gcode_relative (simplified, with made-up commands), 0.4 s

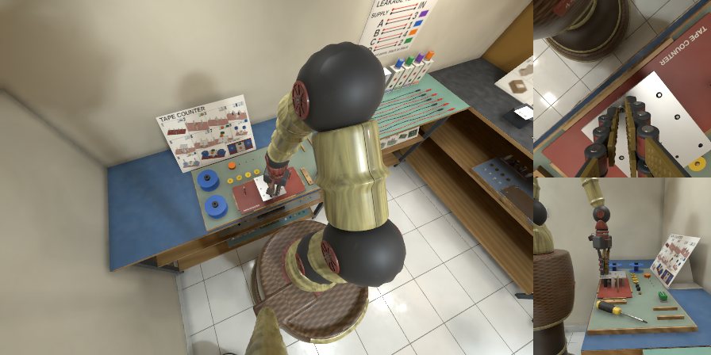R 359 -56 899, 0 0 -100, 69 72 0, 8. Camera 34 159 1728, 43 -23 -87, -47 -88 0

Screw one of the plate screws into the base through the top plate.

G91 G1 X-4.9 Y-1.3 Z0.0 A0.0 B-0.2 C-51.2 S5.8
